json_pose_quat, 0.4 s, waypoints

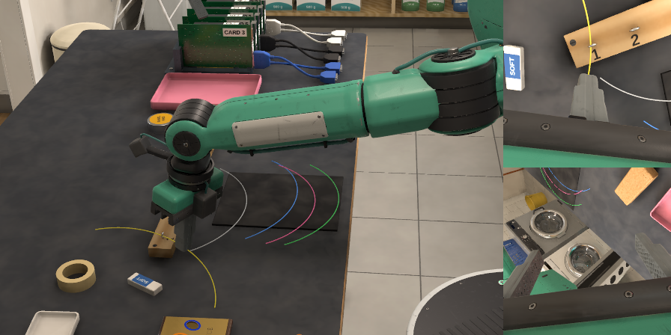R 536 -467 252, -9 72 -69, -7 -69 -72, 110. L 792 -32 30, 11 -13 -99, -91 -40 -5, 0. Camera 1158 991 795, -37 -78 -51, -89 46 -5
{"right": {"position": [0.536, -0.467, 0.252], "rotation": [0.392, -0.918, 0.015, 0.056], "gripper": 0.110}, "left": {"position": [0.792, -0.032, 0.030], "rotation": [0.024, 0.833, -0.547, 0.083], "gripper": 0.000}}

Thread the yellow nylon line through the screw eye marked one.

{"left": {"position": [0.803, -0.047, 0.033], "rotation": [0.022, 0.836, -0.540, 0.099]}}
